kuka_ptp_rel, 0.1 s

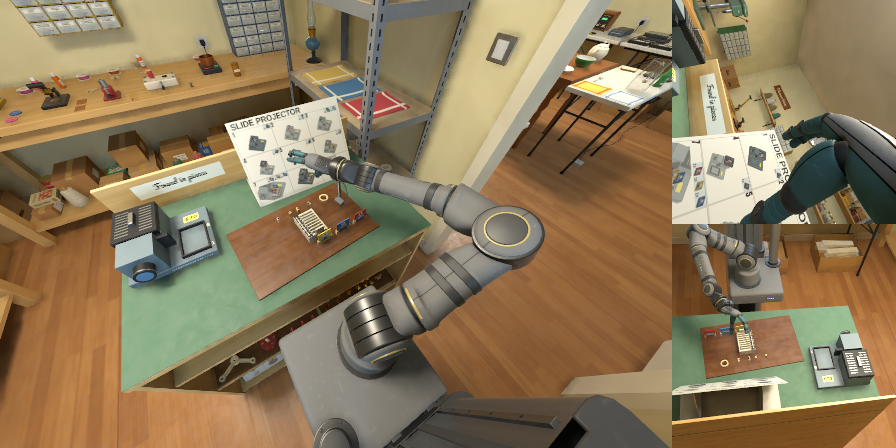R joints 103 57 90 122 -113 -17 23, 529 -77 215, 78 11 -61, 42 63 65, 81, tips 13 -10 103, 20 88 104, 5 89 105. Torso joints 535. Base. Camera 4 120 641, 53 -31 -79, -51 -86 0

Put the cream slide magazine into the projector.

PTP_REL {A1 0.78, A2 -1.34, A3 1.70, A4 1.06, A5 1.86, A6 3.41, A7 -0.17}
